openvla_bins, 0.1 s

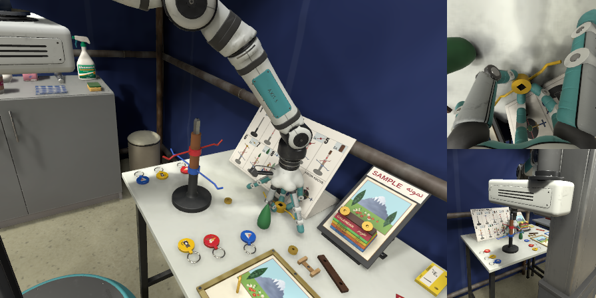R 179 176 832, -6 87 49, 82 -24 51, 34, tips 0 -25 146, 112 -36 130, 15 20 147, -15 21 147, -113 -37 129. Base. Camera 1291, 11 -88 -45

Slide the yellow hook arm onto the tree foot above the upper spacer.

128 128 128 128 128 128 29 128 128 128 128 128 128 128 128 128 128 128 128 128 128 128 128 128 128
